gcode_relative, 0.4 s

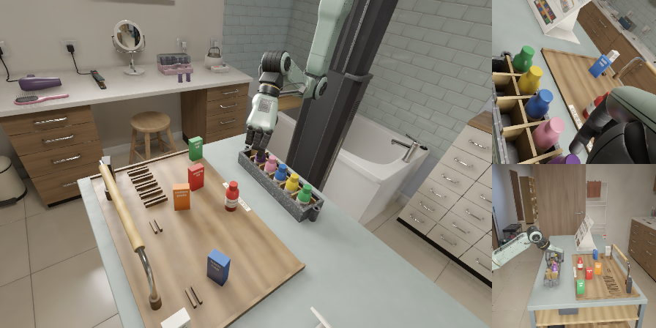R 469 132 98, -1 -2 -100, 82 57 -2, 19, tips 19 29 149, 20 83 150, 8 52 88, -14 48 79. Base. Camera 966 550 527, -57 -55 -61, -75 65 12

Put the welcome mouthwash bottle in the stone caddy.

G91 G1 X6.5 Y2.2 Z21.2 A0.0 B0.0 C0.0 S18.7
M100 (ring) 0.0 0.0 1.2
